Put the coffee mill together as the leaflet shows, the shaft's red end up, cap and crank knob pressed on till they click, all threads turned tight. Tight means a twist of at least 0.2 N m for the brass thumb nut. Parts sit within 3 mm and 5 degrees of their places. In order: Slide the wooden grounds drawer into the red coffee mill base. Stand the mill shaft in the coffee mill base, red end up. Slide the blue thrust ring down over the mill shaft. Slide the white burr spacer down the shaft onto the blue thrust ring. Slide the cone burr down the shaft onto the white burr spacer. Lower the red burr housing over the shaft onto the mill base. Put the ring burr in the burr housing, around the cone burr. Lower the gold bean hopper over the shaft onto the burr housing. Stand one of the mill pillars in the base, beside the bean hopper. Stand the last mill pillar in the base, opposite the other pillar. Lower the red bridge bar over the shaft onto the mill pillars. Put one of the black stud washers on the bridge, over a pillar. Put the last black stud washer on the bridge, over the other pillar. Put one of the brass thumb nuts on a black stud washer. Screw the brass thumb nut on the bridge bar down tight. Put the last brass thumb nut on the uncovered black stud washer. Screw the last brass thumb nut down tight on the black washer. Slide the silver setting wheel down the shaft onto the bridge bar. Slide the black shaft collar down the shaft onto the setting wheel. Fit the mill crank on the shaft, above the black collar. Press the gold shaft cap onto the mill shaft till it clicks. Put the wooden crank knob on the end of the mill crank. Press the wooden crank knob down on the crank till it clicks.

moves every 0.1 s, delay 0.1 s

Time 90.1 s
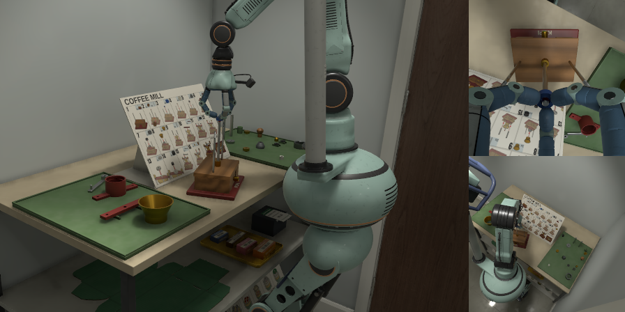C519 R492587591500600498435498424016t500483633i513507633m486507632e556466591

R500528500
R500528500t500504498i495498496
R500527500t500504497i494497495m506496496
R500523500t500505497i493497495
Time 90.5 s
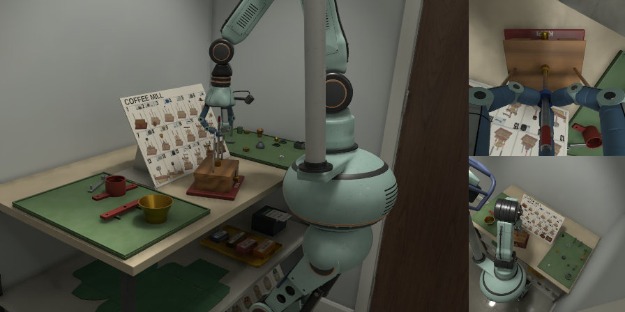C519 R492600591500600498435498424016t500483633i512507632m486507632e545469591

R501517500t500504497i494497496m505497496
R501509500t500503498i495498497m505497497
R500502500i496498497
hold
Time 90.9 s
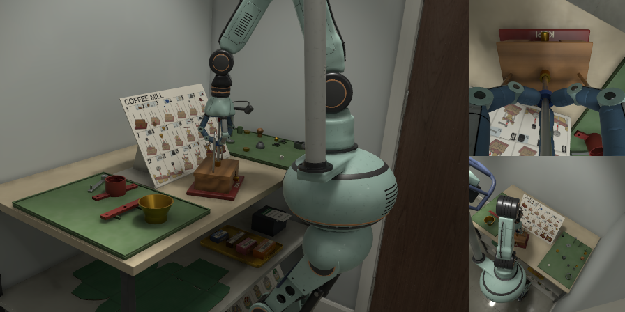C519 R492604591500600498434498424016t500483633i512507632m486507632e541470592

hold
Rt500502499i498499499m502499499
Rt500499500i499500500m500499500
Rt500498500i502501500m498501500
Rt500495500i504502500m496502500
Rt500493500i509505500m493505500
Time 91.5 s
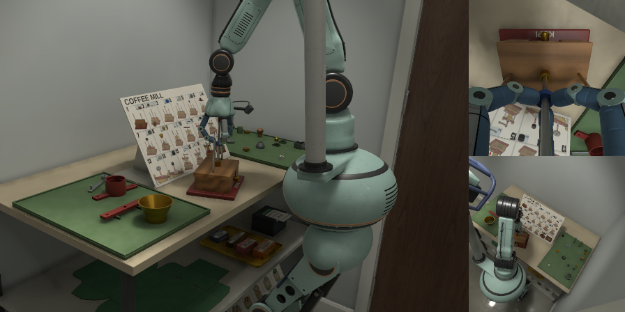C519 R492604591500600498434498424018t500481633i513507632m485507632e541470592

hold
hold
hold
hold
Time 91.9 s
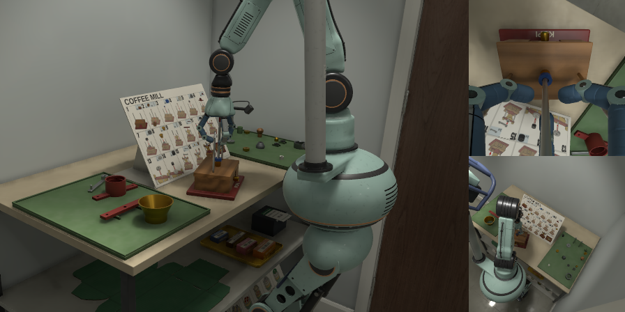C519 R492604591500600498434498424033t500475633i521512632m479512632e541470592

hold
R500496500
R500488500
R500477500
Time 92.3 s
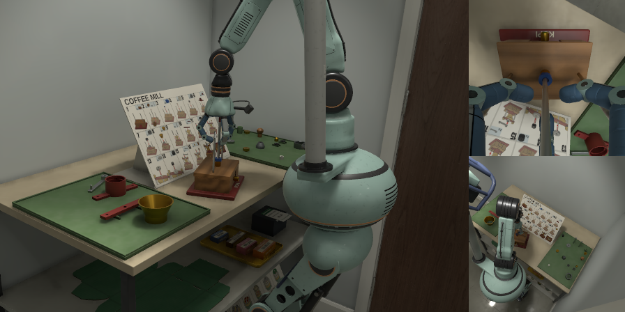C519 R492603591500600498434498424034t500475633i521512632m479512632e543470592

R500466500
R500462500500500499500
R500464500
R500471500
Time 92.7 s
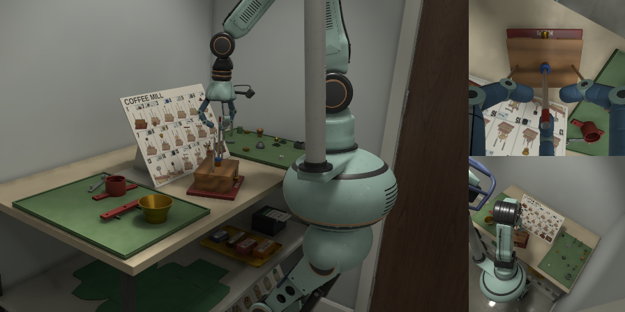C519 R492588591500600498434499424034t500475633i521512632m479512632e557466591

R500480500
R500489500
hold
hold
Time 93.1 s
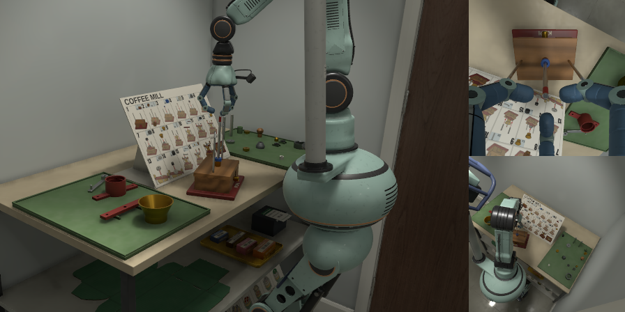C519 R493580591501600498434499424034t500475633i521512632m479512632e561466590

R500500500
hold
R500497503t500503499i498499499m502499499
R500492509t500505498i495497498m505498498
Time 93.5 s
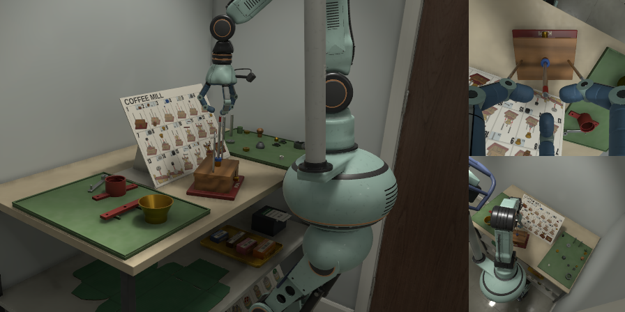C519 R493580591501600498435499424033t500475632i521512632m479512632e561465590

R501490521t500502500i499499500m501500500
R505493534t500503499i497498499m503498499
R509498544t500499501i502501501m498501501
R514503548501500500500
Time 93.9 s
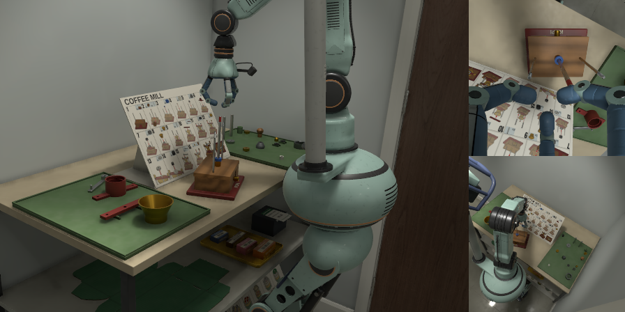C519 R495577605500600497435498424026t500479631i518510631m482511631e563465590

R518508547t500498501
R522512546m499500501
R524515544
R526517543502500500500
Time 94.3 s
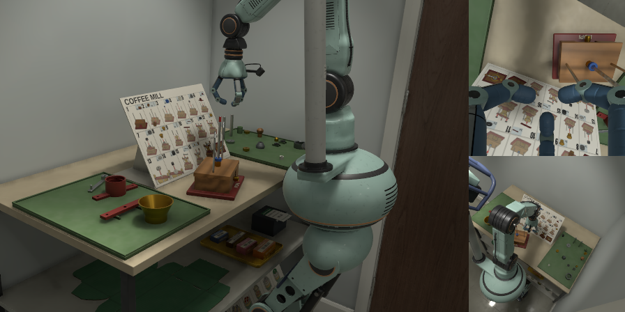C519 R504582625500600497435498424030t500477632i520511632m480511632e561466591

R528520540
R530522537
R532524534
R533525532502500500500
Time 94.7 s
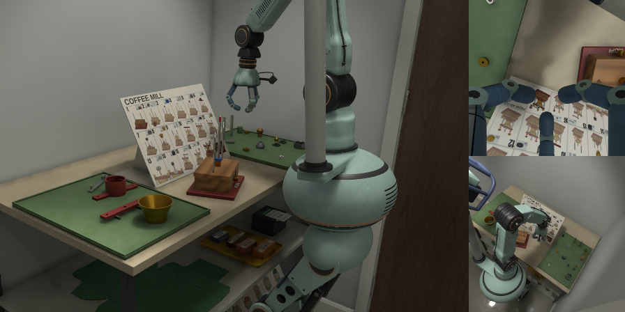C519 R517591642500600498435498424030t500477632i520511632m480511633e556467597

R533527529
R534529527
R535530525
R536532522
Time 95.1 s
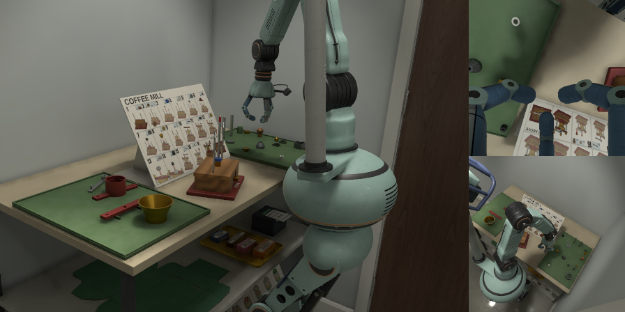C519 R531603654499600499435499424030t500477632i520511632m480511633e553470609

R535533519
R534534516
R531534512502500499500
R525532507
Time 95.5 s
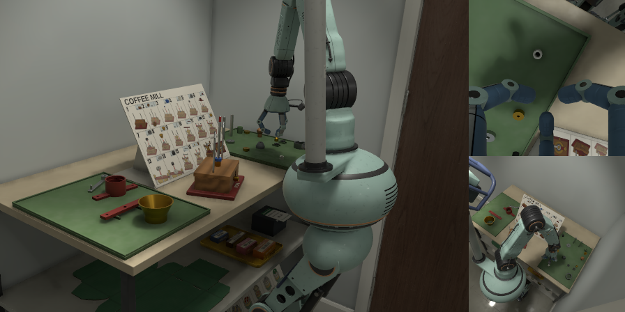C519 R546618662499600500435499424030t500477632i520511632m480511633e552477626

R518527504
R510519502
R505512500
hold
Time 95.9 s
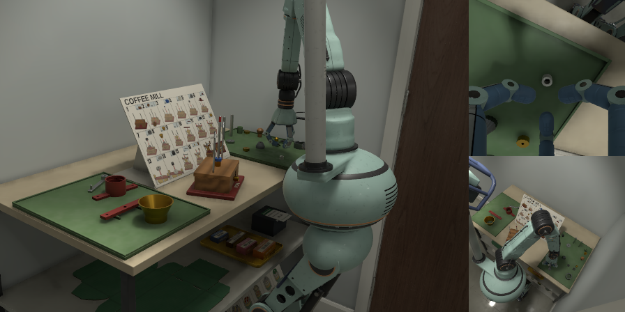C519 R551627663500600501435500424030t500477632i520511632m480511633e552482635

hold
R500500500
hold
R500504500
R500511500
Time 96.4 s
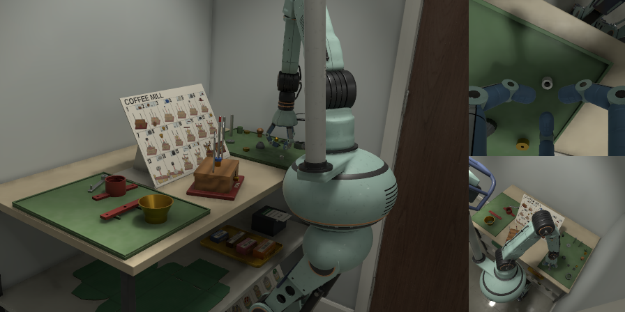C519 R552628663500600501435501424030t500477632i520511632m480511633e552483636

R500516500
R500520500500500501500
R500520500
R500515500
